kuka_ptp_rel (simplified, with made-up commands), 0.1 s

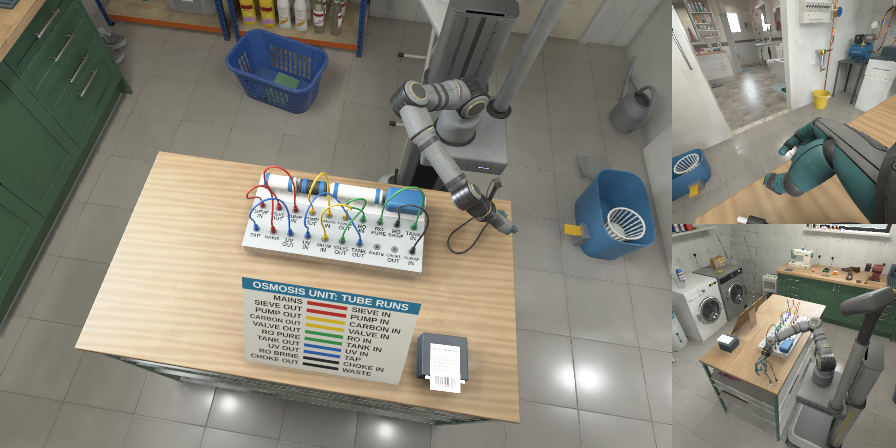R joints 62 66 79 112 -19 41 -5, 423 157 88, -51 52 -69, 79 60 -12, 17, tips 12 18 104, 13 60 105, 6 36 62. Torso joints 564. Base. Camera 1065 -303 1191, -45 -4 -89, -14 99 2

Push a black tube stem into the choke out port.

PTP_REL {A1 -0.17, A2 3.12, A3 -0.98, A4 0.59, A5 -0.31, A6 -0.28, A7 -2.60}
